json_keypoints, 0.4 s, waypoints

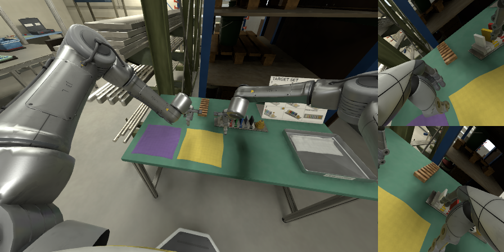R 714 -97 105, 0 0 -100, 100 1 0, 104, tips 9 -10 133, 26 112 135, 7 112 135, -11 43 71. L 713 115 107, 0 0 -100, -100 -1 0, 35, tips 14 -26 134, 25 -76 135, 7 -77 135, -11 -44 71. Base. Head 10 44. Camera 138 14 634, 70 13 -70, 18 -98 0
{"right": {"points": [714.4, -96.2, 225.0, 652.4, -97.1, 105.1, 776.1, -95.9, 105.0], "thumb": [8.8, -9.7, 133.1], "index": [25.9, 111.7, 135.1], "middle": [6.8, 112.1, 135.4], "ring": [-10.9, 43.3, 71.2]}, "left": {"points": [712.9, 115.6, 226.7, 686.0, 115.1, 106.6, 740.6, 115.4, 106.8], "thumb": [14.5, -25.5, 133.7], "index": [25.3, -76.2, 135.1], "middle": [6.9, -76.6, 135.2], "ring": [-10.7, -43.7, 71.3]}, "base": [0.0, 0.0, 0.000], "head": [0.176, 0.768]}

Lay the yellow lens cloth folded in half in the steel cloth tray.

{"right": {"points": [713.5, -95.5, 215.5, 665.6, -96.3, 95.6, 761.1, -95.4, 95.5], "thumb": [11.8, 6.5, 134.2], "index": [25.7, 97.0, 135.6], "middle": [6.7, 93.7, 135.5], "ring": [-11.2, 43.8, 71.7]}, "left": {"points": [713.0, 115.3, 217.3, 686.2, 114.9, 97.2, 740.8, 115.1, 97.4], "thumb": [13.8, -25.7, 133.4], "index": [25.6, -76.8, 135.4], "middle": [6.9, -76.1, 135.3], "ring": [-10.8, -43.8, 71.6]}, "base": [0.0, 0.2, 0.000], "head": [0.176, 0.771]}
